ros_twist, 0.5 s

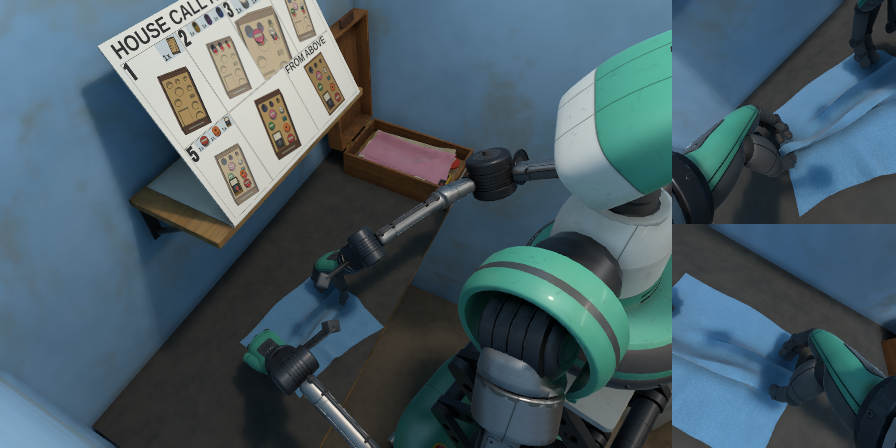R 438 194 26, -16 8 -98, 99 0 -16, 48, tips 15 15 124, 24 78 125, 7 79 125, -10 40 66, -22 39 60. L 409 386 20, 5 -8 -100, -100 1 -5, 23, tips 15 -26 125, 24 -64 126, 6 -65 126, -10 -40 66, -21 -39 59. Base. Camera 28 568 912, 47 -45 -76, -72 -70 -3

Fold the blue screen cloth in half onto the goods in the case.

right_twist: {linear: {x: 0.004, y: 0.000, z: -0.011}, angular: {x: 0.00, y: 0.00, z: 0.00}}
right_gripper: {position: 0.048}
right_thumb: {thumb_x: 0.000, thumb_y: 0.000, thumb_z: 0.000}
right_index: {index_x: 0.000, index_y: 0.000, index_z: 0.000}
right_middle: {middle_x: 0.000, middle_y: 0.000, middle_z: 0.000}
right_ring: {ring_x: 0.000, ring_y: 0.000, ring_z: 0.000}
right_little: {little_x: 0.000, little_y: 0.000, little_z: 0.000}
left_twist: {linear: {x: 0.010, y: 0.000, z: 0.001}, angular: {x: 0.00, y: 0.00, z: 0.00}}
left_gripper: {position: 0.003}
left_thumb: {thumb_x: 0.000, thumb_y: -0.017, thumb_z: 0.000}
left_index: {index_x: -0.001, index_y: 0.019, index_z: 0.000}
left_middle: {middle_x: 0.000, middle_y: 0.019, middle_z: 0.000}
left_ring: {ring_x: 0.000, ring_y: 0.000, ring_z: 0.000}
left_little: {little_x: 0.000, little_y: 0.000, little_z: 0.000}
cmd_vel: {linear: {x: 0.000, y: 0.000}, angular: {z: 0.000}}
